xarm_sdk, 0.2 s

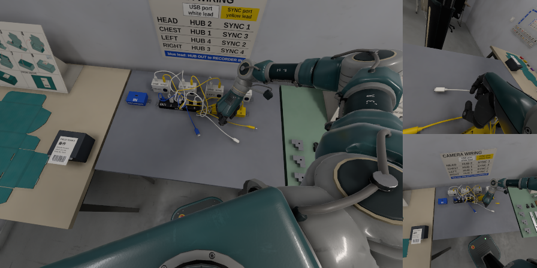R 420 -243 78, -8 -2 -100, -40 92 2, 8, tips 17 31 107, 18 64 108, 6 44 74, -10 40 66, -21 39 60. Base. Head -18 65. Camera 111 -24 741, 39 -13 -91, -31 -95 0
arm.set_servo_cartesian([420.1, -242.8, 78.0, 179.0, -4.5, -156.3])
arm.set_gripper_position(73)
arm.move_thumb(17.1, 30.5, 106.7)
arm.move_index(17.9, 64.1, 107.7)
arm.move_middle(6.2, 43.5, 74.3)
arm.move_ring(-9.7, 40.5, 66.0)
arm.move_little(-21.4, 39.3, 59.8)
base.move(0.0, 0.0, 0.0)
head.move(-18.1, 65.4)

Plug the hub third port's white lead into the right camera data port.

arm.set_servo_cartesian([401.4, -241.4, 69.9, 179.3, -12.8, -150.9])
arm.move_thumb(17.1, 30.4, 106.7)
arm.move_index(17.8, 64.1, 107.6)
arm.move_middle(6.2, 43.8, 74.3)
arm.move_ring(-9.8, 40.7, 66.1)
arm.move_little(-21.0, 38.5, 59.8)
base.move(0.0, 0.1, 0.0)
